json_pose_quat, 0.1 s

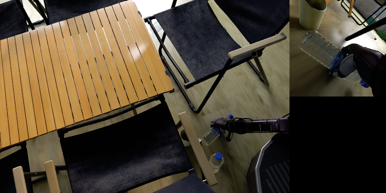R 228 -435 22, 8 3 -100, 41 -91 0, 47, tips 14 10 104, 17 70 105, 3 69 105, -11 70 102, -24 87 86. Camera 673 21 1520, -8 -48 -88, -94 32 -9
{"arm": {"position": [0.228, -0.435, 0.022], "rotation": [0.008, -0.977, -0.211, -0.043], "gripper": 0.047, "thumb": [0.014, 0.010, 0.104], "index": [0.017, 0.070, 0.105], "middle": [0.003, 0.069, 0.105], "ring": [-0.011, 0.070, 0.102], "little": [-0.024, 0.087, 0.086]}}

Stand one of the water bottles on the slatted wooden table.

{"arm": {"position": [0.229, -0.434, 0.041], "rotation": [-0.001, -0.976, -0.213, -0.040], "gripper": 0.032, "thumb": [0.016, 0.047, 0.094], "index": [0.017, 0.048, 0.101], "middle": [0.003, 0.056, 0.102], "ring": [-0.011, 0.065, 0.102], "little": [-0.023, 0.086, 0.087]}}
